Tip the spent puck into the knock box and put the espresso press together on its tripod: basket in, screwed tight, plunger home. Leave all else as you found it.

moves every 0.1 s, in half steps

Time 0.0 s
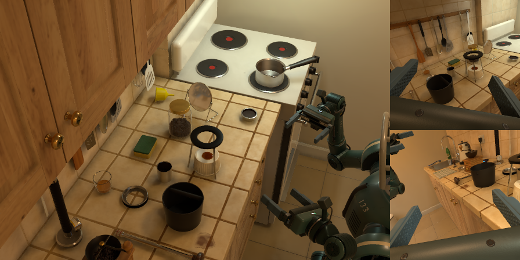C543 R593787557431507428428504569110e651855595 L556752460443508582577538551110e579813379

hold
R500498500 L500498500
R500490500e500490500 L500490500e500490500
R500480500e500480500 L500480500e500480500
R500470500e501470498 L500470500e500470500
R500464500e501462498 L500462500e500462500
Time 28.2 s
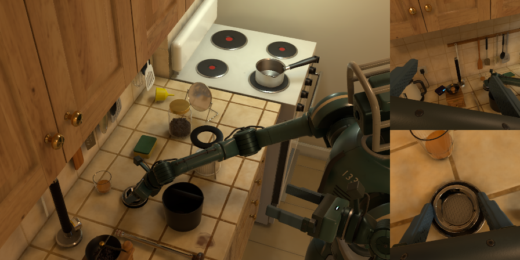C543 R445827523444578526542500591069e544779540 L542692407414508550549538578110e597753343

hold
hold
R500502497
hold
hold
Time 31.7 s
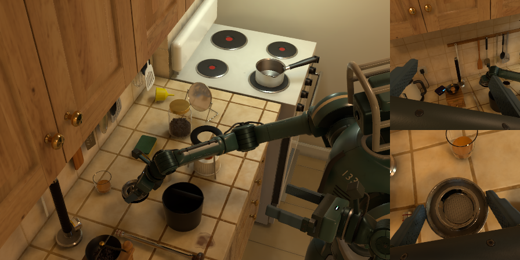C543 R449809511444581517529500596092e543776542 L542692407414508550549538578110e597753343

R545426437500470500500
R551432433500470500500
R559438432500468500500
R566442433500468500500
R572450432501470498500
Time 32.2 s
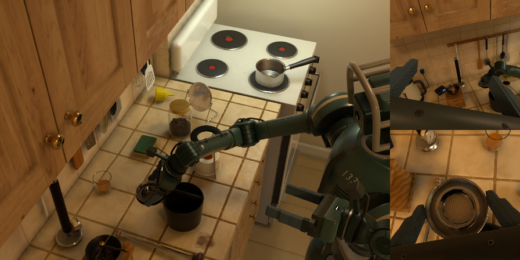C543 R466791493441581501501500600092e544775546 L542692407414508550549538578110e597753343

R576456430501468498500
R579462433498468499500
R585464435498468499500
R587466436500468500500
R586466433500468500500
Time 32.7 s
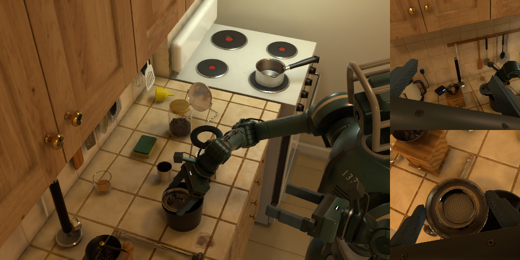C543 R486782478443581485474499597092e544775546 L542692407414508550549538578110e597753343

R586466433500468497500
R586464433498468499500
R585464435500468500500e481464485
R584466436500470500500e476448491
R576470443498474499500e479448488
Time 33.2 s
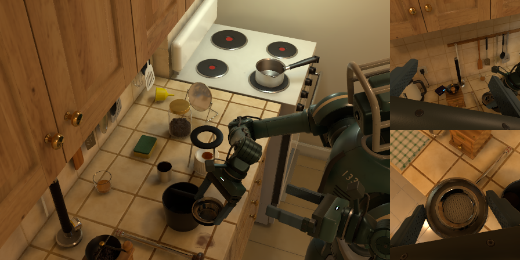C543 R511772459450581468445499584092e540769541 L542692407414508550549538578110e597753343

R566474450498476499500e485464480
R546482465500482500500e491478480
R527490478500490500500
R513494490
R504496495498498499500
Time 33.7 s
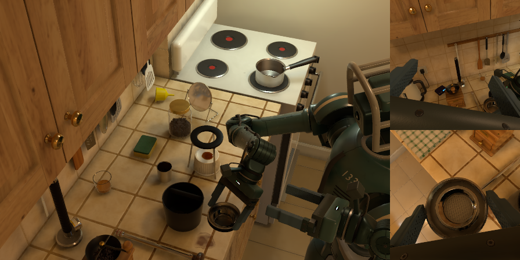C543 R521769453455581463436499577092e537763537 L542692407414508550549538578110e597753343

hold
R499500502500500500500
hold
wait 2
B500500499
B500499496
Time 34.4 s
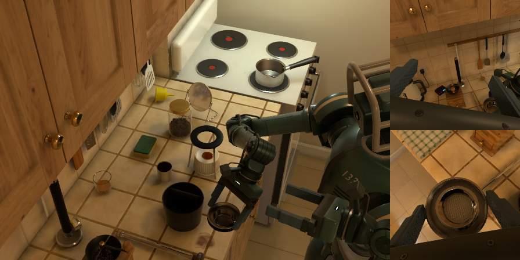C543 R520769453455581463436500577092e537763537 L542692407414508550549538578110e597753343

B501498491
B501498488
B502498486
B502498486
B502498486
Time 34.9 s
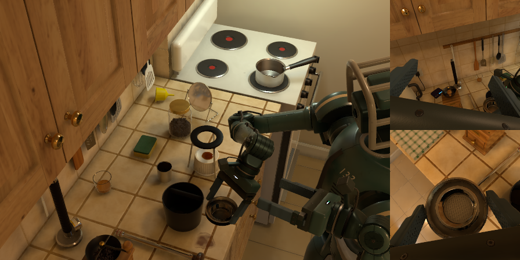C543 R519769459453581465440500580092e539763542 L538692411416508554552538576110e590753345

B501498489
B501498493
hold
hold
B500500499
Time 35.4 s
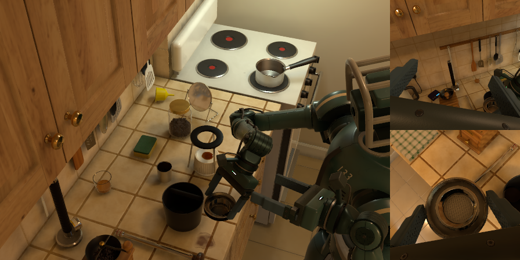C543 R518769462452581466441500581092e541763545 L536692414417508556554538575110e587753347

hold
B500500498
B500500497
B500500496
B501499496
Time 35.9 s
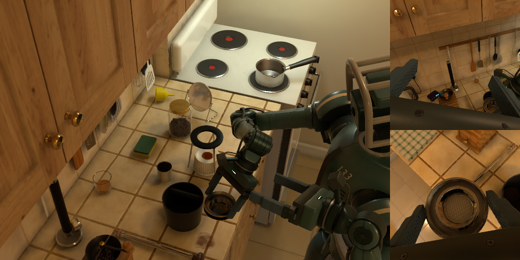C543 R518769463452581466442500582092e541763546 L536692415418508557555538574110e585753347

B501499496
B501499495
B500499495
B500499494
B501499494
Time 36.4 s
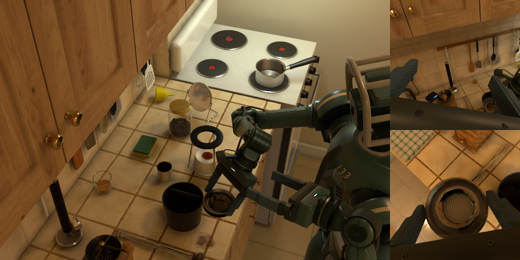C543 R517769465452581467444500583092e542763548 L535692417419508558556538573110e583753349

B501499493
B501499493
B501499493
B501499492
B501498492
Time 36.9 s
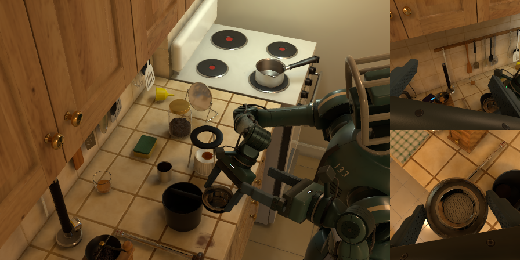C543 R517769469451581469446500584092e544763551 L532692421421508560558538572110e579753350

B501498492
B501499492
B501499491
B501499491
B501498491
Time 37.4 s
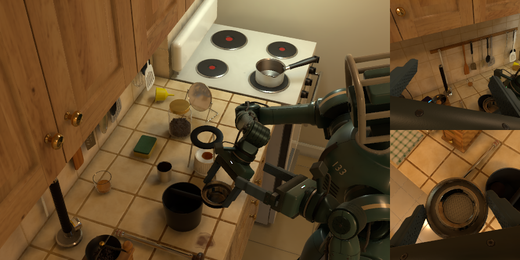C543 R516769473450581470449500586092e546763554 L530692424423508563561538570110e574753353

B501498491
B501498491
B501499491
B501499491
B501499491
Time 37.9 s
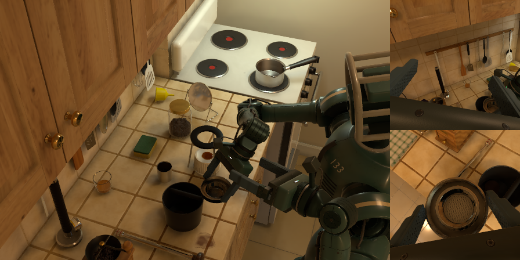C543 R515769478449581472452500588092e548763558 L528692429425508566563538568110e569753356

B501498492
B501498492
B501499492
B501499492
B501499493
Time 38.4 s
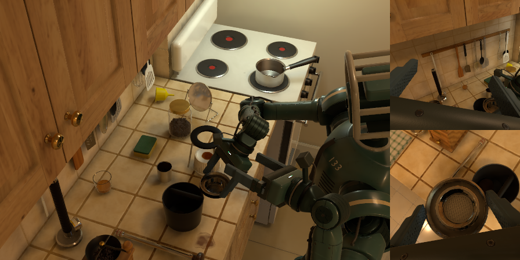C543 R515769482448581474455500589092e550763561 L526692433427508568565538566110e565753358

B501499493
B501499493
B501499494
B501499494
B501499495
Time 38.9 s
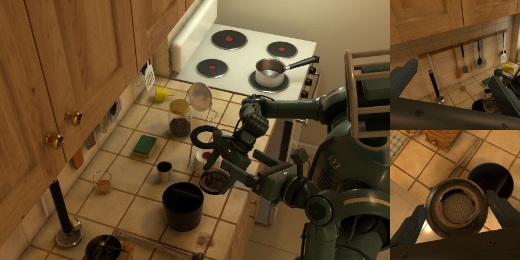C543 R514769486447581475457500590092e552763564 L524692436429508570567538564110e562753360

B500499495
B500499496
B500499496
B501500497
B501500497
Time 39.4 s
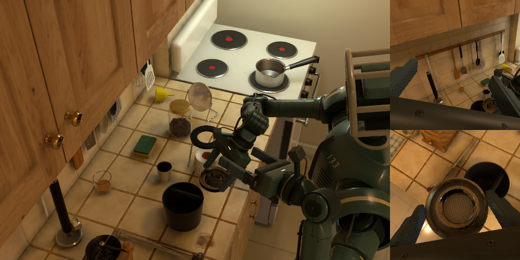C543 R515769488447581476458500591092e553763565 L524692438430508571568538563110e560753362

hold
B500499498
hold
hold
B500500498
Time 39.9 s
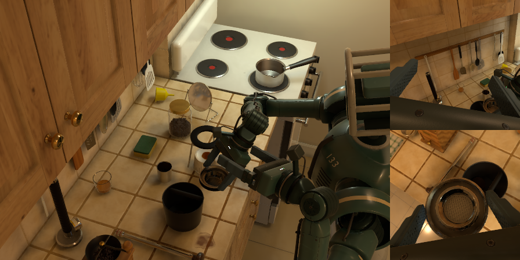C543 R514769489447581476459500591092e553763566 L523692439430508571568538563110e559753363

B501499493
B502498489
B502498486
B501498486
B501498486
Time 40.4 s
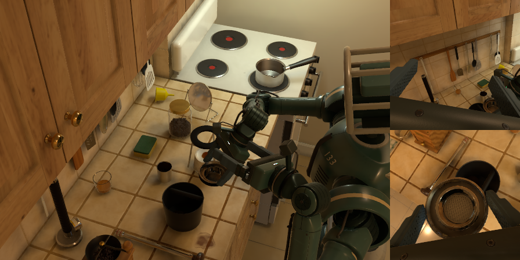C543 R514769494446581478462500593092e556763570 L521692444433508574570538560110e554753366

B501498489
B501499493
hold
B501500499
hold
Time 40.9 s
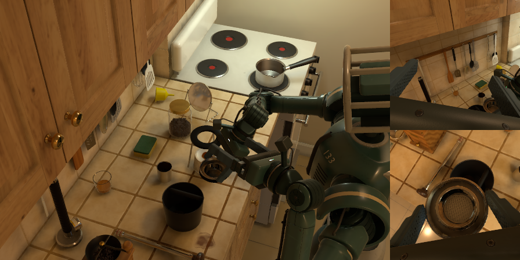C543 R514769497445581480465500594092e558763572 L520692447435508575572538558110e551753369

B500499498
hold
B500500497
B501500497
B501499496
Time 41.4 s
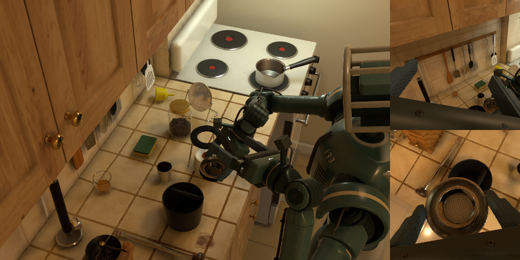C543 R514769499445581480465500594092e559763573 L520692448435508576572538557110e550753369

B500499496
B500499495
B501499494
B501499494
B501499494
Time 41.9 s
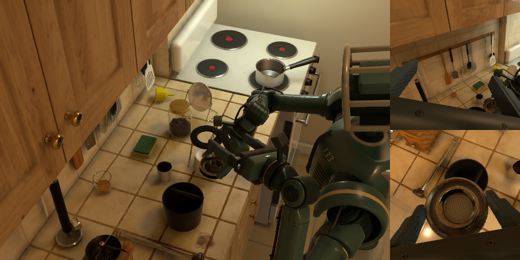C543 R514769502445581481467500595092e560763575 L519692451437508577573538556110e547753372

B501499494
B501499493
B501499492
B501499492
B501499492
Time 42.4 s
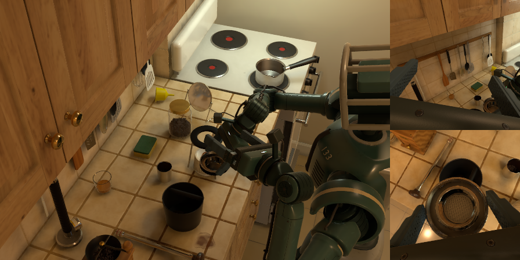C543 R515769505444581483470500595092e562763577 L517692454439508579575538554110e544753374

B501498492
B501498492
B501499491
B501499491
B501498491
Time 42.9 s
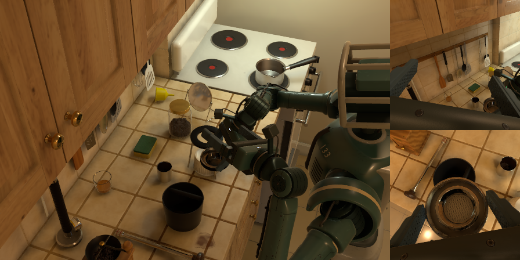C543 R515769510444581484473500596092e565763580 L516692459442508581577538551110e540753378

B501498491
B501499491
B501499491
B501498492
B501498492
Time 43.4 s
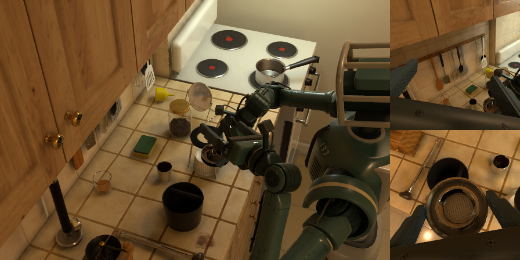C543 R516769514443581486476500597092e568763583 L515692463444508583578538549110e536753382

B501499491
B501499491
B501499492
B501499493
B501499493
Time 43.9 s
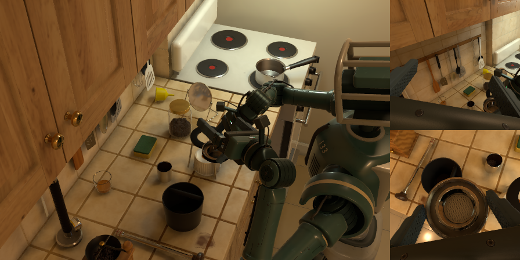C543 R517769518443581488479500598092e571763585 L514692467447508585580538546110e533753385

B501498493
B501498493
B501499493
B501499494
B500499495
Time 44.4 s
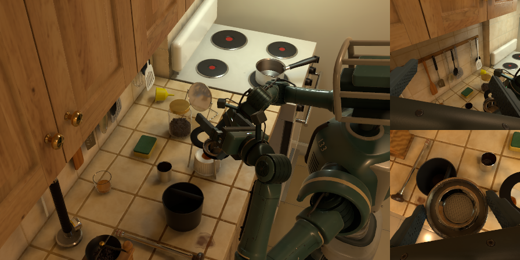C543 R517769522442581490482500598092e573763588 L514692471449508586581538544110e530753389

B500499495
B500500495
B501500496
B501499497
B501499498
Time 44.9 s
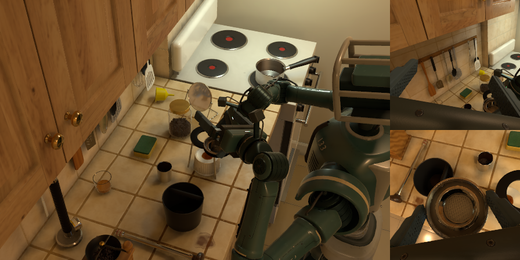C543 R518769524442581490483500599092e575763589 L513692473451508587582538543110e528753391

B500500498
hold
B500500499
B500499498
B501498489
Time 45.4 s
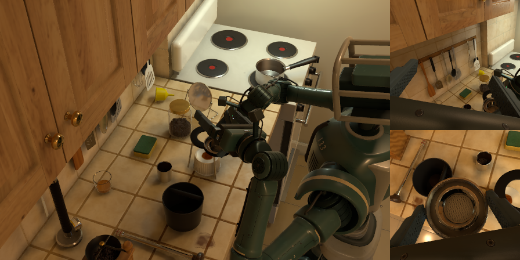C543 R518769525442581491484500599092e576763589 L513692474451508587582538543110e528753391

B503495473
B506493456
B507491445
B507490442
B506490447
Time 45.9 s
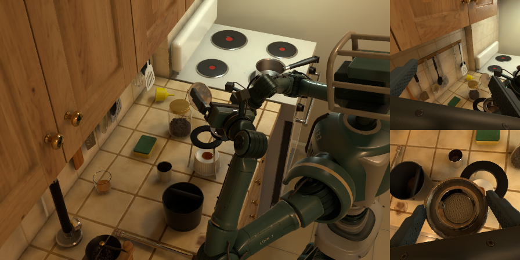C543 R525769546442581500500500600092e592763600 L512692497466508594588538528110e513753413

B505493460
B503496477
hold
hold
hold
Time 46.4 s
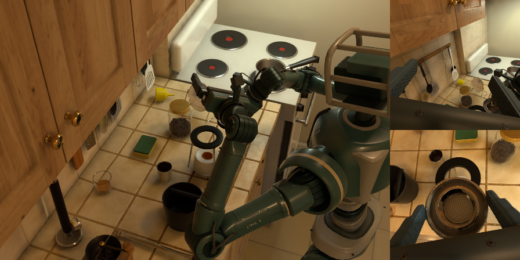C543 R529769556442581505508500600092e601763605 L513692508474508596590538522110e507753424

hold
hold
hold
hold
R500502510
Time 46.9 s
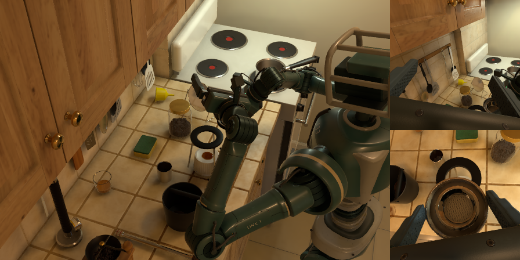C543 R529769556442581505508500600092e601763605 L513692508474508596590538522110e507753424

R498506522500498500500
R494510539500494500500
R493514553500492500500
R494516559499492502500
R494516559499492502500
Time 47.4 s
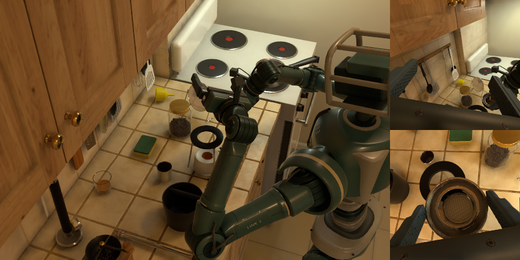C543 R528773569441581501502500600092e609765610 L513692508474508596590538522110e507753424

R495512545
R498506529500496500500
R499502514
hold
hold
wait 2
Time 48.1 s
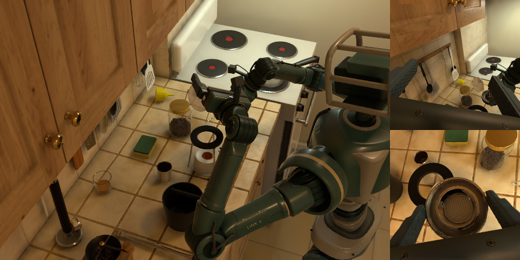C543 R527774575441581500500500600092e614766612 L513692508474508596590538522110e507753424

R500498497
R498498496
hold
hold
hold
R492502494
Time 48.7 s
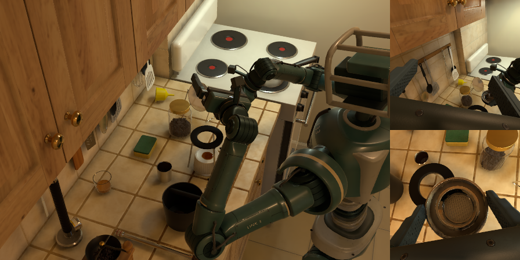C543 R527774574441581500500500600092e613766612 L513692508474508596590538522110e507753424

R481506485
R466510473
R453514460
R445522454
R445528456
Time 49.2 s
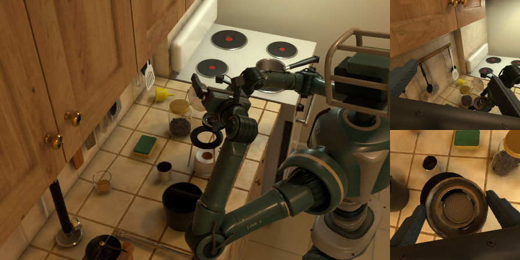C543 R515779565442581500500500600092e604767606 L513692508473508596590538522110e507753424

R456530465502500501500
R470530476
R487530487500500500500
R498528496
R500524500
